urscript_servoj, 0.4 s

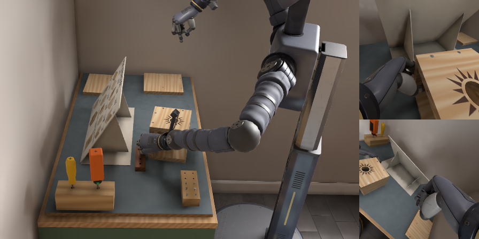R joints 146 24 -125 110 112 -41 42, 480 -13 397, 0 0 -100, 82 57 0, 0, tips 21 44 80, 17 48 124, 6 44 74, -10 40 66, -22 38 60. L joints 48 82 -84 109 50 -6 79, 484 305 81, 13 -65 -74, -98 -20 0, 26, tips 15 -26 124, 21 -67 125, 4 -67 125, -12 -64 122, -28 -68 109. Torso joints 791. Base. Camera 63 1581 1093, 20 -81 -55, -95 -29 8
servoj([2.5460, 0.4208, -2.1823, 1.9284, 1.9531, -0.7144, 0.7282]) # right
rq_move(255) # right
set_thumb([0.021, 0.044, 0.080]) # right
set_index([0.017, 0.048, 0.124]) # right
set_middle([0.006, 0.044, 0.074]) # right
set_ring([-0.010, 0.040, 0.066]) # right
set_little([-0.022, 0.038, 0.060]) # right
servoj([0.8397, 1.4244, -1.4643, 1.9076, 0.8698, -0.1072, 1.3725]) # left
rq_move(187) # left
set_thumb([0.015, -0.026, 0.124]) # left
set_index([0.021, -0.067, 0.125]) # left
set_middle([0.004, -0.067, 0.125]) # left
set_ring([-0.012, -0.064, 0.122]) # left
set_little([-0.028, -0.068, 0.109]) # left
set_torso([0.791])
set_base([0.000, 0.000, 0.0000])

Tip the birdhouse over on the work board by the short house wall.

servoj([2.5471, 0.4216, -2.1824, 1.9299, 1.9529, -0.7143, 0.7289]) # right
set_index([0.017, 0.047, 0.125]) # right
set_little([-0.023, 0.038, 0.061]) # right
servoj([0.8382, 1.4253, -1.4628, 1.9091, 0.8677, -0.1076, 1.3742]) # left
rq_move(219) # left
set_thumb([0.015, -0.032, 0.124]) # left
set_index([0.021, -0.061, 0.125]) # left
set_middle([0.004, -0.059, 0.125]) # left
set_ring([-0.012, -0.061, 0.121]) # left
set_little([-0.028, -0.060, 0.109]) # left
set_base([0.000, 0.000, 0.0001])
